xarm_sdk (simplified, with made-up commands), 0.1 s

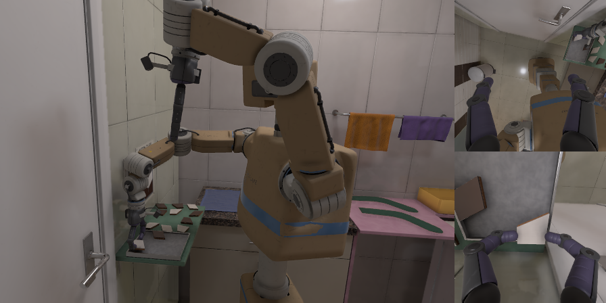R 470 -152 32, 0 0 -100, 24 97 0, 42, tips 0 -27 131, 0 31 131. L 333 198 513, 15 0 -99, 0 -100 0, 126, tips 0 75 146, 0 -74 147. Base. Camera 329 816 604, -18 -96 -22, -98 17 4
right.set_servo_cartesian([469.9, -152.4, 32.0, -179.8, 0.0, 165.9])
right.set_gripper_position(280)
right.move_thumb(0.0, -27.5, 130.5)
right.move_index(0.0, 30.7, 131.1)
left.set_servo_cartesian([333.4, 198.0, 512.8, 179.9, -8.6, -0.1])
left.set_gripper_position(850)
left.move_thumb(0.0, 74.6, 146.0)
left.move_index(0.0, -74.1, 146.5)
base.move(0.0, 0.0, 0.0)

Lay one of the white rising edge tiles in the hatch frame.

right.set_servo_cartesian([470.6, -152.5, 26.2, -180.2, -0.3, 165.6])
right.set_gripper_position(182)
right.move_thumb(0.0, -22.5, 128.8)
right.move_index(0.0, 22.2, 128.6)
left.set_servo_cartesian([333.4, 198.0, 512.8, 180.0, -8.5, -0.1])
